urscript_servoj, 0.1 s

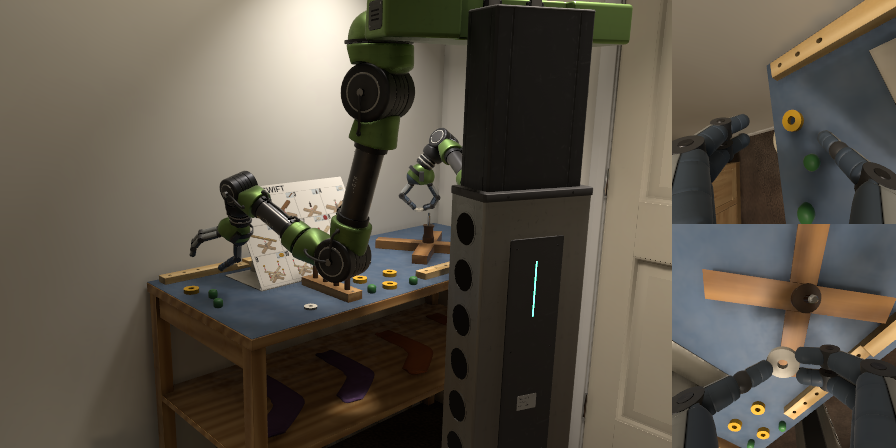R joints 5 36 80 38 -99 121, 683 -210 954, 0 0 -100, -41 -91 0, 21, tips 0 -19 129, 12 19 130, -12 19 130. L joints 34 7 111 16 -102 49, 519 515 899, 43 56 -71, 6 -80 -59, 74, tips 0 46 145, 12 -45 147, -12 -45 146. Torso joints 598. Base. Camera -1122 770 1351, 91 -35 -21, -35 -94 0
servoj([0.0953, 0.6309, 1.4018, 0.6685, -1.7291, 2.1120]) # right
rq_move(213) # right
set_thumb([0.000, -0.019, 0.129]) # right
set_index([0.012, 0.019, 0.130]) # right
set_middle([-0.012, 0.019, 0.130]) # right
servoj([0.5903, 0.1308, 1.9323, 0.2874, -1.7870, 0.8497]) # left
rq_move(105) # left
set_thumb([0.000, 0.046, 0.145]) # left
set_index([0.012, -0.045, 0.147]) # left
set_middle([-0.012, -0.045, 0.146]) # left
set_torso([0.598])
set_base([0.000, 0.000, 0.0000])

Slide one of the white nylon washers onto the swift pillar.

servoj([0.1603, 0.6838, 1.2937, 0.6618, -1.6826, 2.0755]) # right
rq_move(242) # right
set_thumb([0.000, -0.015, 0.127]) # right
set_index([0.012, 0.015, 0.128]) # right
set_middle([-0.012, 0.015, 0.129]) # right
servoj([0.6023, 0.2275, 1.7933, 0.3703, -1.6188, 1.2766]) # left
rq_move(104) # left
set_index([0.012, -0.046, 0.146]) # left
set_base([0.000, 0.000, 0.0001])
